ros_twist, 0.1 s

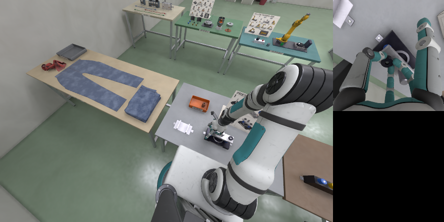R 451 11 960, 0 0 -100, -13 -99 0, 23, tips 0 -19 145, 94 -31 144, 13 11 145, -6 21 145, -89 -29 145. Base. Camera 6 215 1790, 46 22 -86, 42 -91 0

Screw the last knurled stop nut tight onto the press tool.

twist: {linear: {x: 0.000, y: -0.003, z: -0.001}, angular: {x: 0.00, y: 0.00, z: 0.00}}
gripper: {position: 0.006}
thumb: {thumb_x: 0.000, thumb_y: 0.000, thumb_z: 0.000}
index: {index_x: 0.000, index_y: 0.000, index_z: 0.000}
middle: {middle_x: -0.002, middle_y: 0.014, middle_z: 0.008}
ring: {ring_x: 0.000, ring_y: 0.000, ring_z: 0.000}
little: {little_x: 0.000, little_y: 0.000, little_z: 0.000}
cmd_vel: {linear: {x: 0.000, y: 0.000}, angular: {z: 0.00}}
